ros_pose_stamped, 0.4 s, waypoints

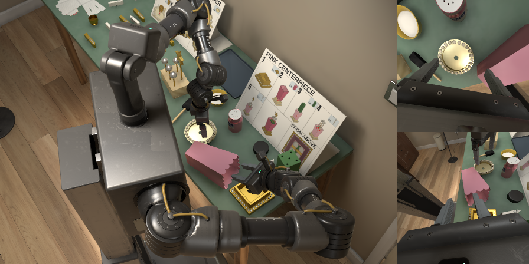R 336 51 210, -48 67 -57, 81 58 0, 45. L 282 348 122, 5 8 -100, -24 -97 -9, 105. Base. Camera 91 -679 1565, 9 56 -82, 97 -24 -6
right_pose: {position: {x: 0.3356, y: 0.0508, z: 0.2103}, orientation: {x: -0.405, y: -0.787, z: -0.211, w: 0.414}}
right_gripper: {position: 0.0447}
left_pose: {position: {x: 0.2818, y: 0.3479, z: 0.1222}, orientation: {x: -0.991, y: 0.124, z: -0.020, w: 0.045}}
left_gripper: {position: 0.1054}
base: {forward: 0.0000, left: 0.0000, turn_left: 0.000}

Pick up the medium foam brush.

right_pose: {position: {x: 0.3351, y: 0.0502, z: 0.2104}, orientation: {x: -0.405, y: -0.787, z: -0.212, w: 0.414}}
left_pose: {position: {x: 0.2559, y: 0.4438, z: 0.1171}, orientation: {x: -0.987, y: -0.131, z: -0.058, w: 0.076}}
